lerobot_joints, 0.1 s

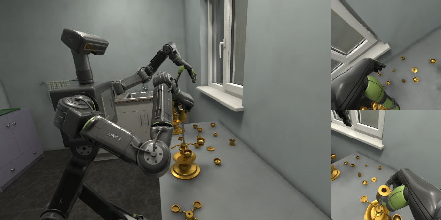R joints 62 28 -41 121 56 -92 68, 450 -20 337, -6 45 -89, 98 18 3, 9, tips 16 29 124, 16 62 125, 7 45 63, -10 43 56, -22 42 51. L joints 103 47 -66 90 78 -99 41, 528 256 449, -10 -3 -99, -100 -3 10, 96, tips 15 12 123, 21 -106 124, 4 -106 125, -13 -107 122, -28 -104 102. Torso joints 452. Base. Camera 321 -762 572, 6 96 -28, 99 -9 -8
{"right_j1.pos": 62.3, "right_j2.pos": 27.9, "right_j3.pos": -41.3, "right_j4.pos": 121.4, "right_j5.pos": 56.3, "right_j6.pos": -92.3, "right_j7.pos": 67.7, "right_grip.pos": 9, "right_thumb_x.pos": 16.4, "right_thumb_y.pos": 29.3, "right_thumb_z.pos": 123.8, "right_index_x.pos": 15.8, "right_index_y.pos": 61.8, "right_index_z.pos": 125.4, "right_middle_x.pos": 6.6, "right_middle_y.pos": 44.9, "right_middle_z.pos": 62.8, "right_ring_x.pos": -10.0, "right_ring_y.pos": 43.0, "right_ring_z.pos": 55.7, "right_little_x.pos": -22.0, "right_little_y.pos": 42.2, "right_little_z.pos": 50.6, "left_j1.pos": 103.3, "left_j2.pos": 47.4, "left_j3.pos": -66.2, "left_j4.pos": 90.0, "left_j5.pos": 77.8, "left_j6.pos": -99.5, "left_j7.pos": 41.2, "left_grip.pos": 100, "left_thumb_x.pos": 15.1, "left_thumb_y.pos": 12.0, "left_thumb_z.pos": 123.1, "left_index_x.pos": 21.1, "left_index_y.pos": -105.6, "left_index_z.pos": 124.2, "left_middle_x.pos": 4.0, "left_middle_y.pos": -106.2, "left_middle_z.pos": 125.3, "left_ring_x.pos": -12.5, "left_ring_y.pos": -106.9, "left_ring_z.pos": 121.5, "left_little_x.pos": -28.1, "left_little_y.pos": -104.4, "left_little_z.pos": 102.2, "t1.pos": 452.5, "forward.pos": 0.0, "left.pos": 0.0, "turn_left.pos": 0.0}

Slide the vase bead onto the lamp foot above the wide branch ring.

{"right_j1.pos": 58.3, "right_j2.pos": 29.1, "right_j3.pos": -42.7, "right_j4.pos": 122.3, "right_j5.pos": 53.3, "right_j6.pos": -89.2, "right_j7.pos": 66.8, "right_grip.pos": 0, "right_thumb_x.pos": 18.3, "right_thumb_y.pos": 44.3, "right_thumb_z.pos": 119.0, "right_index_x.pos": 18.1, "right_index_y.pos": 46.3, "right_index_z.pos": 120.2, "right_middle_x.pos": 6.6, "right_middle_y.pos": 44.9, "right_middle_z.pos": 62.7, "right_ring_x.pos": -10.2, "right_ring_y.pos": 43.2, "right_ring_z.pos": 55.6, "right_little_x.pos": -21.7, "right_little_y.pos": 42.2, "right_little_z.pos": 50.5, "left_j1.pos": 103.3, "left_j2.pos": 47.4, "left_j3.pos": -66.2, "left_j4.pos": 90.0, "left_j5.pos": 77.8, "left_j6.pos": -99.5, "left_j7.pos": 41.2, "left_grip.pos": 100, "left_thumb_x.pos": 15.1, "left_thumb_y.pos": 12.0, "left_thumb_z.pos": 123.1, "left_index_x.pos": 21.1, "left_index_y.pos": -105.6, "left_index_z.pos": 124.2, "left_middle_x.pos": 4.0, "left_middle_y.pos": -106.2, "left_middle_z.pos": 125.3, "left_ring_x.pos": -12.5, "left_ring_y.pos": -106.9, "left_ring_z.pos": 121.5, "left_little_x.pos": -28.1, "left_little_y.pos": -104.4, "left_little_z.pos": 102.2, "t1.pos": 452.5, "forward.pos": 0.0, "left.pos": 0.1, "turn_left.pos": 0.0}
